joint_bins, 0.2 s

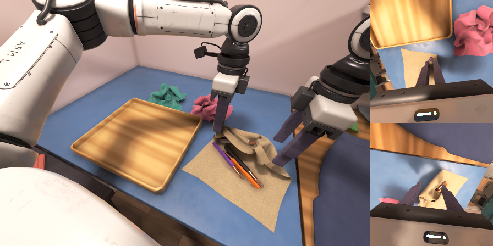R joints 112 19 -101 86 114 -82 -33, 472 -30 93, -1 12 -99, -99 -12 0, 69. L joints 115 28 -109 87 116 -88 -29, 479 136 82, -8 -1 -100, 99 12 -8, 13. Torso joints 201. Base. Head 32 42. Camera 141 44 397, 63 39 -67, 53 -85 0

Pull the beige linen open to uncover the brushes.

128 128 128 128 128 128 128 138 130 125 125 121 133 127 123 19 128 128 128 128 128 128
